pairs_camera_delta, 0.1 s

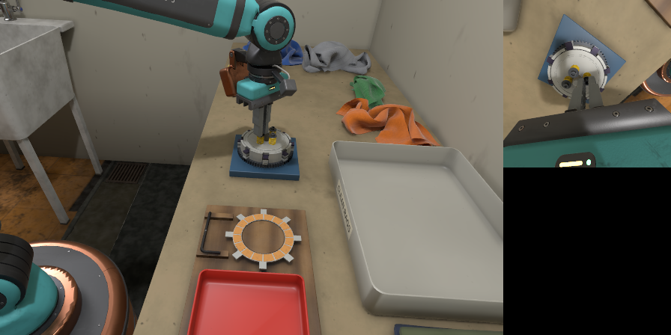R 21 -88 716, -3 79 61, -73 40 -56, 8. Camera 460, 4 -79 -61

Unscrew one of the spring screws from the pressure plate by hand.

position x=+0 y=+0 z=+0 rotation rx=+1.3 ry=-27.8 rz=-21.2 grip=-8
